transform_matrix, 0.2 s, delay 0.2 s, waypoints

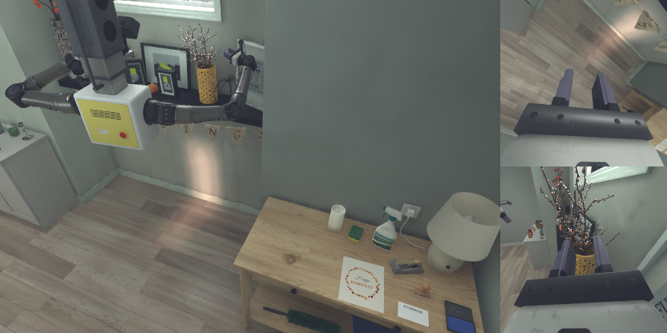R 647 -365 784, 40 90 17, 87 -43 24, 32. L 335 446 632, 36 12 -92, 31 -95 0, 34. Base. Camera -1144 -954 1380, 76 19 -62, 24 -97 0
right matrix: -0.290 0.871 0.397 0.647 -0.051 -0.429 0.902 -0.365 0.956 0.241 0.168 0.784; gripper: 0.032
left matrix: 0.879 0.312 0.361 0.335 0.287 -0.950 0.122 0.446 0.381 -0.004 -0.924 0.632; gripper: 0.034
base: 0.000 0.000 0.000

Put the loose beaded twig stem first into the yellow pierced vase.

done
